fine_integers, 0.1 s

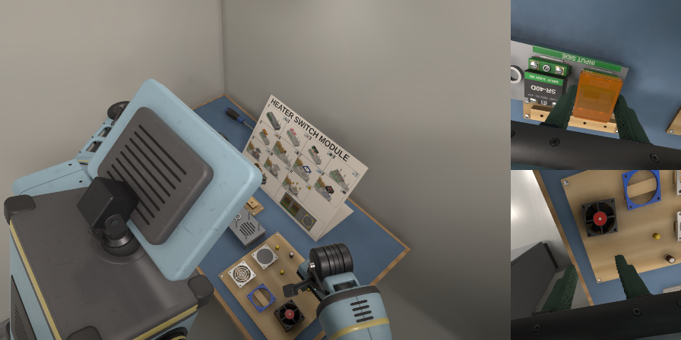R 419 -258 124, 1 1 -100, 6 100 1, 52. L 449 203 62, 0 0 -100, 1 100 0, 49. Base. Camera 90 -377 973, 43 48 -76, 77 -64 4
41918,-25805,12374,954,31321,86,5185,44857,20270,6188,160,31394,61,4913,0,0,0

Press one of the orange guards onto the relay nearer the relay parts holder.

41934,-25787,12363,953,31327,83,5185,44824,20362,4588,165,31417,77,3933,-3,-6,0
